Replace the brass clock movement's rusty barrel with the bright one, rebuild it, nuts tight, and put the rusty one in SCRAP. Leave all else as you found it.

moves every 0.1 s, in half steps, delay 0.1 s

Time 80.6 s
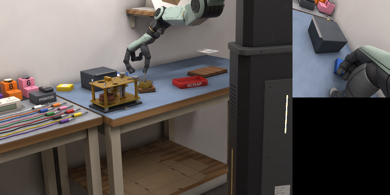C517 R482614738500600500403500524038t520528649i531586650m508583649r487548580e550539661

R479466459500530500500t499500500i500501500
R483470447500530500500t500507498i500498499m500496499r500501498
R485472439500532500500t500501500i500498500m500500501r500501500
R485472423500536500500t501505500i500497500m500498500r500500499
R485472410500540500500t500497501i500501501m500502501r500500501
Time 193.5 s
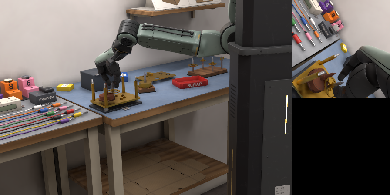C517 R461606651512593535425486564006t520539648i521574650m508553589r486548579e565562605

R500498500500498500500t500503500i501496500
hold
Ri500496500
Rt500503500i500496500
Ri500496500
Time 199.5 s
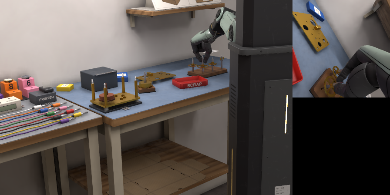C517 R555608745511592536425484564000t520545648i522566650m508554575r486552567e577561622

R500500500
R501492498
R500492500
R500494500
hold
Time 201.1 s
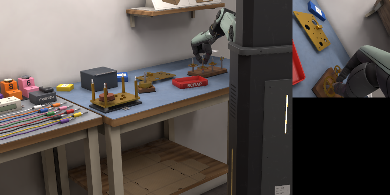C517 R555609744511593536424485564000t520545648i522566650m508554575r486552567e577561622

R500508500
R500506500t502509497i502490496
Rt501503499i501497499
R501502498500498500500t500499500i500501500
hold
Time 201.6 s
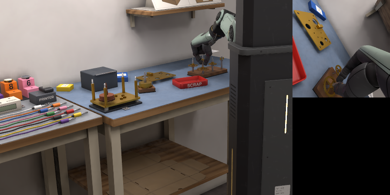C517 R555610744511593536424484564000t520544648i522567650m508554575r486552567e577561622

R500502500t500499500i499501500
hold
Rt500497500i499503500
Rt500496500i499504500
R500496500500502500500m500500501r500500501
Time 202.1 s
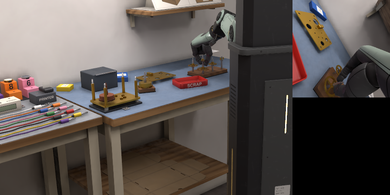C517 R555610744511593536424485563001t520541648i522569650m508554575r486552567e577561622

R500478500i500503500m500500502r500498505
R497462496t500500501i500503500m500498508r500499506
R482460483t500500501m500499505r500499506
R463466464m500499508r500499506
R440470440500498500500t500499500m500500506r500498505
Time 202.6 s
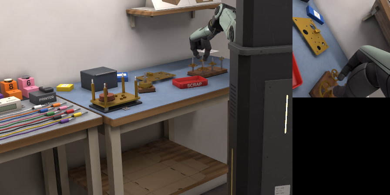C517 R553603741511593536425484564005t520539649i521574650m508552582r486550574e577561620

R419472419498496499500m500500506r500498504
R409472409498496499500
R408474406500496500500m500500502
R410480410r500500501
R411486413499496502500
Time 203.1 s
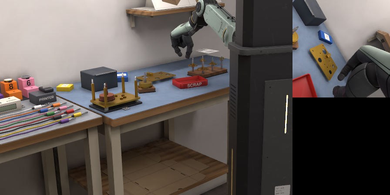C517 R530595718511592536423485562006t520538649i521574650m508552589r486548579e577562604

R415490414499494502500
R417494418
R419496419497496501500
R419498419497494501500
R420500422
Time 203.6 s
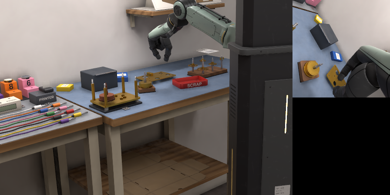C517 R506593695510593536421486559006t520538649i521574650m508552589r486548580e582562597

R421502420499496502500
R419502419497494501500
R417502418497494501500
R414504416497494501500
R409508412
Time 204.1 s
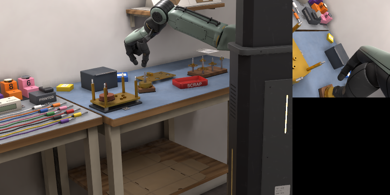C517 R484593672508593537418486556006t520538649i521574650m508552589r486548580e582562600

R405508407499494502500
R409510409500494500500
R418514416498494499500
R434518434
R457522458
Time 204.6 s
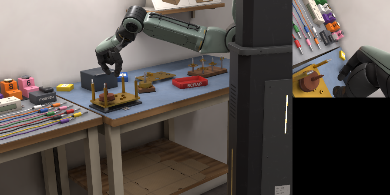C517 R460596648507593537416486552006t520538649i521574650m508552589r486548580e569562604

R478518479497498501500
R492508493
R500502500
hold
hold
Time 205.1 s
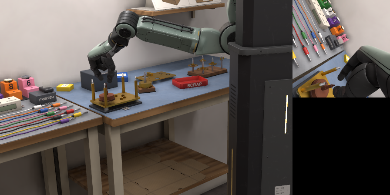C517 R455599644507593536415486551006t520538649i521574650m508552589r486548580e564561604

R502516501
R502530501
R502532501
R500526500
R501516498
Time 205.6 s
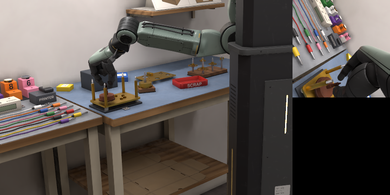C517 R455605644507593536415486551006t520538649i521574650m508552589r486548580e565562604

hold
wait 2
R499498502
Rt500501500i500499500
Rt500505500i500496500
R500498500500498500500i500496500
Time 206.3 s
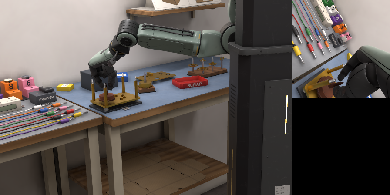C517 R455606644507593536415486551006t520538649i521574650m508552589r486548580e565562604

Rt500504500i500495500
Rt500504500i501495500
Rt500504500i501495500
Rt499500500i501495500
Rt500505498i500495498m500500499r500500499
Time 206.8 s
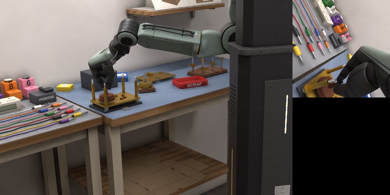C517 R455606644506593536415486551000t520544649i522568651m508552589r486548580e565562604

R500502500500502500500t501511496i501490496m500500497r500500497
Rt502517494i502487494m500500496r500500496
Rt502515495m500500496r500500496
Ri503486495m500500496r500500497
Rm500500496r500500497
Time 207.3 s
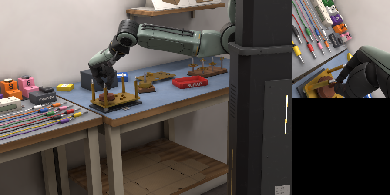C517 R455606644507593536415486551000t519545648i522566650m508552585r486548576e565562604

R500496500m500500496r500501497
R500490500
R500480500i501487495m500500496r500501497
R500468500
R500456500t503515495m500501497r500501497
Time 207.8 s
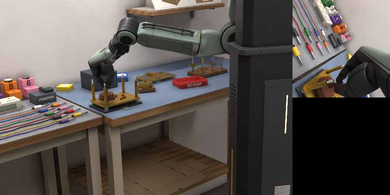C517 R455604644507593536415486551000t519545648i523566650m508552580r486549571e565562604

R500442500
R500432500
R502428501m500501499r500502498
R508428507
R534450525
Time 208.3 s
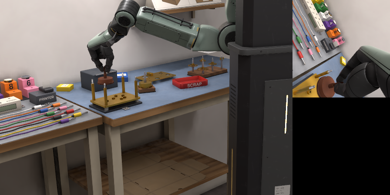C517 R455588644506593536415486551000t519545648i522566650m508554576r486551568e562561604

R562472545
R579488559
R585494565
R586502568
R584506567
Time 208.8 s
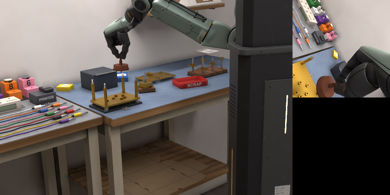C517 R472581657506593536415486551000t519545648i522566650m508554576r486552567e573562604

R583514566
R580518567
R580522567
R577526563
R576528562
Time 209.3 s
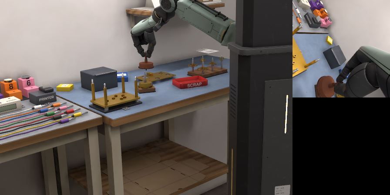C517 R495585675506593536415486551000t519545648i522566650m508554576r486552567e586562597

R575530564
R575530564
R575530564t504515495
R576532565
R578532566
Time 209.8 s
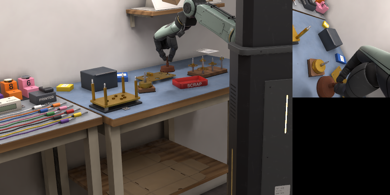C517 R516594693506593536415486551000t520545648i522566650m508554576r486552567e586561590

R576528565
R573524563
R562520550
R543512535
R523506517
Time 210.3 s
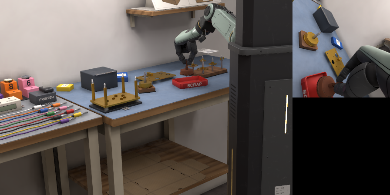C517 R536601710506593536415486551000t520545648i522566650m508554576r486552567e579562595

hold
hold
hold
hold
R492512493
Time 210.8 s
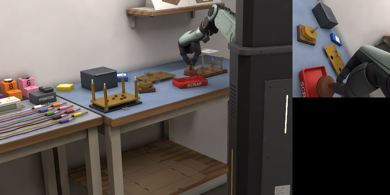C517 R539602712507593536415486551000t520545648i522566650m508554576r486552567e579562596

R484526487
R487532491
R496530498
R500524500499500502500
R503514504495498504500
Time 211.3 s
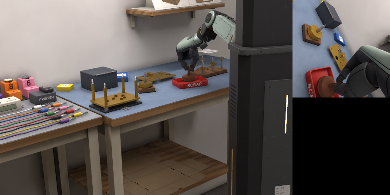C517 R536609711507593536415486551000t520545648i522566650m508554576r486552567e579562595

R508506511484498509500
R513504518473496515500
R513504523470494518500
R514506524469494519500
R514506521471496516500
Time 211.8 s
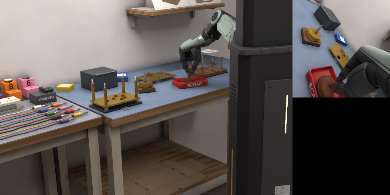C517 R538611714496598520415486551000t520545648i522566650m508554576r486552567e577562605

R509504516475496512500
R504502509486498508500
hold
hold
R500502500t503512497i501491497
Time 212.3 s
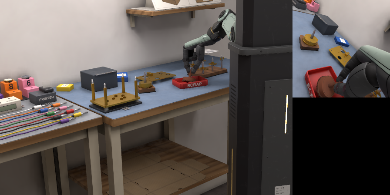C517 R540612716485599503415486551000t520545648i522566650m508554576r486552567e577561618

Rt501504499i500497499
Rt500499500i501500500
Ri501500500
Rt500499500i500500499
Rt500499500i499501500
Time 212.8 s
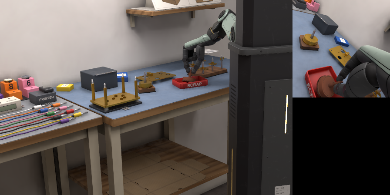C517 R540612716485599503415486551000t520543649i523568650m508554576r486552567e577561618

Rt500497500i499503500
Rt500492500i499508500m500499503r500498504
Rt500491500i499510500m500499504r500498506
R500496500500498500500t500494500m500499509r500499506
R500480500m500500506r500499507
R500462500m500501505r500499506
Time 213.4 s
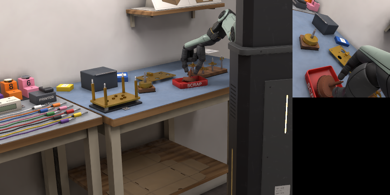C517 R540612716485599503415486551012t520534649i521578650m508553581r486550572e577561618

R491456495501500498500m500500503r500498505
R475462491504502497500t500503500i500498500m500499505r500499503
R447480480510502494500t500502500
R422496468516502491500t500504499i500495499m500500501r500500499
R410500464517502489500t499500500i500499500m500500501r500500501
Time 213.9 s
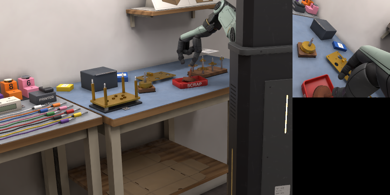C517 R534603714488599507415486551010t520536649i521578650m508552589r486548580e576562615

R410500464519504490500i500499500r500500501
R412502465518504492500t500505499i500495499m500500499r500500499
R414502466518502492500t500500501i500499500m499500500r500500499
R414502466518502492500t501500500
R415502467516502491500t501505499i501495499m500500499r500500499
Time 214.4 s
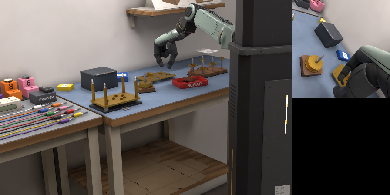C517 R510603706499597524415487551005t520539648i521573649m508552589r486548579e577562604

R422502468515502493500t500501500i500501500m501500500r500500501
R442500477512502495500t500505499i500497499m500500499r500500499
R462500486508500498500t499497501i499503501m500500501r500500501
R483502493503500499500
R496502498
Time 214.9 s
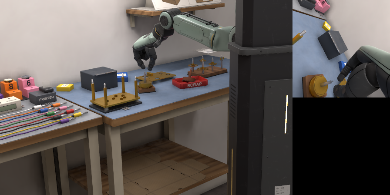C517 R492603699506593536415486551002t520541648i521572649m508552589r486548579e575562605

Rt500499500
hold
R500504500
R497516496
R496528495
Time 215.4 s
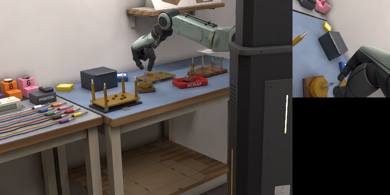C517 R491604699506593536415486551006t519538649i521574650m508552590r486548580e575562605

R495530497
R498526499
R500516500
hold
hold
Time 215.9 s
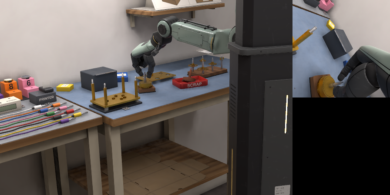C517 R490610698506593536415486551006t519538649i521574650m508552590r486548580e575562605

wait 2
R498498499t500501500i500498500
Rt500505500i501495500
hold
Rt500504500i501495500
Rt500504500i500495500
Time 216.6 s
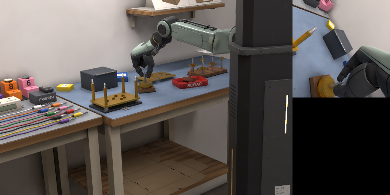C517 R490610698506593536415486551000t520542649i522570650m508552590r486548580e575562605

Rt500504500i500495500
Rt500501500i500498500
Rt501506498i501493497m500500499r500500499
Rt501512496i502488495m500499496r500500496
Rt502516494i503486494
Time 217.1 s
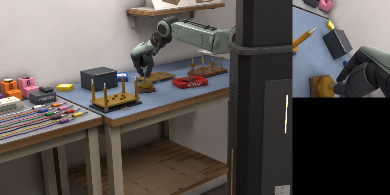C517 R490610698506593536415486551000t519543649i522566651m508552589r486548579e575562605

Rm500500496r500500496
Ri502486495m500500496r500500497
Ri502485495m500500496r500500497
R501498498m500500496r500501497
R501490498
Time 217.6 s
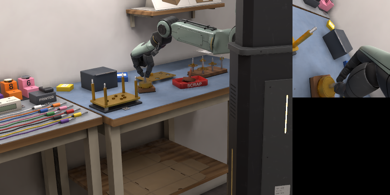C517 R490610698506593536415486551000t519545648i522566650m508552583r487548573e575562605

R500480500m500500496r500501497
R500470500
R497462496m500501497r500501497
R487452482
R476446464
